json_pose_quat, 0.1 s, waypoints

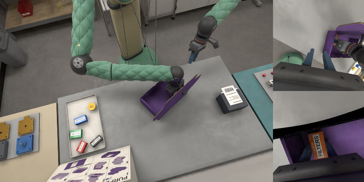R 782 -155 873, 17 2 -99, 17 -99 0, 41. L 703 11 1011, 20 -34 -92, 15 -92 37, 30. Base. Camera 1020 -512 1802, -39 16 -91, 53 84 -8
{"right": {"position": [0.782, -0.155, 0.873], "rotation": [0.005, -0.993, -0.083, -0.085], "gripper": 0.041}, "left": {"position": [0.703, 0.011, 1.011], "rotation": [0.182, 0.975, 0.092, 0.085], "gripper": 0.030}, "base": [0.000, 0.000, 0.000]}

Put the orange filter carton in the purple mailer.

{"right": {"position": [0.782, -0.155, 0.872], "rotation": [0.008, -0.992, -0.089, -0.089], "gripper": 0.049}, "left": {"position": [0.703, 0.012, 1.010], "rotation": [0.180, 0.975, 0.093, 0.088]}}
